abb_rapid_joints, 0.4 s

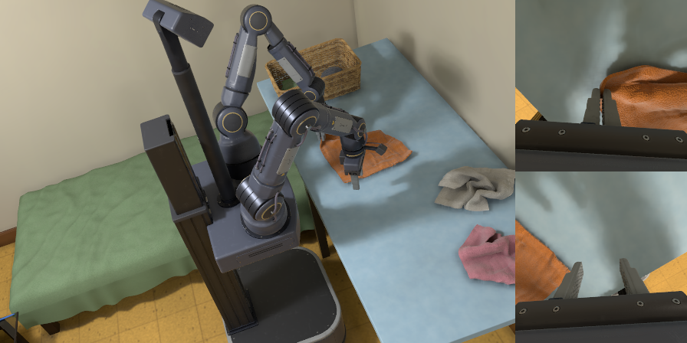R joints -17 26 -1 118 -28 44 70, 379 -132 920, 0 0 -100, -53 -85 0, 52. L joints 2 33 1 124 -44 31 94, 367 207 838, -1 0 -100, 82 -57 -1, 3. Torso joints 515. Base. Camera 19 -1312 2201, 4 73 -68, 94 -25 -22
T_ROB_R: MoveAbsJ [-16.6,26.2,-0.6,118.4,-27.7,44.5,69.7], vmax, fine, tool0;
T_ROB_R: g_MoveTo 52.0;
T_ROB_L: MoveAbsJ [2.1,32.9,1.3,123.7,-43.9,31.2,93.8], vmax, fine, tool0;
T_ROB_L: g_MoveTo 3.1;
Set_torso [515.1];
Set_base [0.0,0.0,0.0];

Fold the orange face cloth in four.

T_ROB_R: MoveAbsJ [-28.1,38.5,-1.4,114.8,-26.7,37.7,87.9], vmax, fine, tool0;
T_ROB_L: MoveAbsJ [2.1,32.9,1.3,123.8,-43.9,31.2,93.7], vmax, fine, tool0;
T_ROB_L: g_MoveTo 3.5;
Set_base [-0.1,-0.1,0.0];
